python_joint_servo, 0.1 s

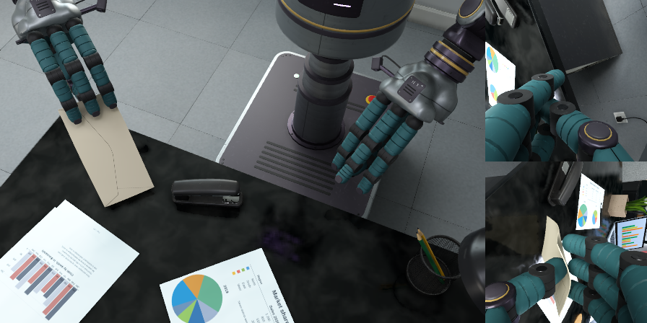R joints 94 84 70 105 -50 39 -76, 621 -338 164, 48 70 -52, 30 43 85, 0, tips 0 -12 233, 37 8 234, 0 15 236, -37 8 234. L joints 41 61 1 141 -30 -54 -51, 476 194 71, 59 -32 -75, -66 35 -67, 0, tips 0 -27 228, 37 -14 248, 0 -50 253, -37 -15 249. Torso joints 224. Camera 1065 190 900, -50 -22 -84, -41 91 0
right.servo_j([1.639, 1.465, 1.224, 1.827, -0.874, 0.683, -1.329])
right.gripper.move(0.000)
right.move_thumb(0.000, -0.012, 0.233)
right.move_index(0.037, 0.008, 0.234)
right.move_middle(0.000, 0.015, 0.236)
right.move_ring(-0.037, 0.008, 0.234)
left.servo_j([0.718, 1.066, 0.022, 2.466, -0.520, -0.935, -0.895])
left.gripper.move(0.000)
left.move_thumb(0.000, -0.027, 0.228)
left.move_index(0.037, -0.014, 0.248)
left.move_middle(0.000, -0.050, 0.253)
left.move_ring(-0.037, -0.015, 0.249)
torso.move(0.224)

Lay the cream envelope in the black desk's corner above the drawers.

right.servo_j([1.628, 1.502, 1.216, 1.727, -0.868, 0.748, -1.410])
right.move_thumb(0.000, -0.006, 0.230)
right.move_index(0.037, 0.008, 0.233)
right.move_middle(0.000, 0.008, 0.234)
left.servo_j([0.718, 1.067, 0.022, 2.466, -0.520, -0.936, -0.895])
left.move_thumb(0.000, -0.056, 0.203)
left.move_middle(0.000, -0.027, 0.251)
left.move_ring(-0.037, -0.014, 0.248)
